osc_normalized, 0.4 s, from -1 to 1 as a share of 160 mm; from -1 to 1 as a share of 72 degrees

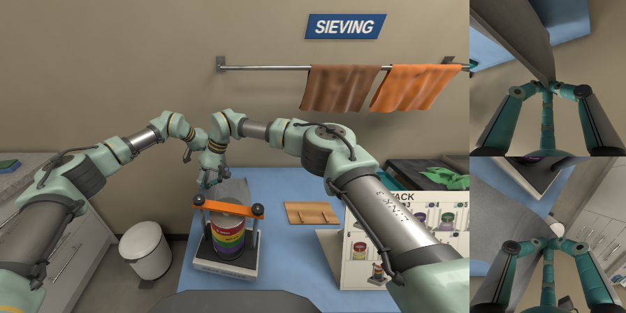R 544 110 979, -15 33 -93, -1 94 34, 0, tips 0 -10 144, 5 4 143, -6 5 143. L 747 108 1003, 53 -41 -74, 10 90 -43, 0, tips 0 10 145, 5 -4 145, -5 -3 144. Base. Head 0 36. Camera 115 2 1421, 81 0 -59, 0 -100 0

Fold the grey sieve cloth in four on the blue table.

[0.006, 0.216, -0.095, 0.047, 0.013, 0.003, 1.00, 0.000, 0.000, 0.000, 0.000, 0.000, 0.000, 0.000, 0.000, 0.000, 0.004, 0.217, -0.094, 0.000, 0.000, 0.000, 1.00, 0.000, 0.000, 0.000, 0.000, 0.000, 0.000, 0.000, 0.000, 0.000, 0.000, 0.000, 0.000, 0.000, 0.000]
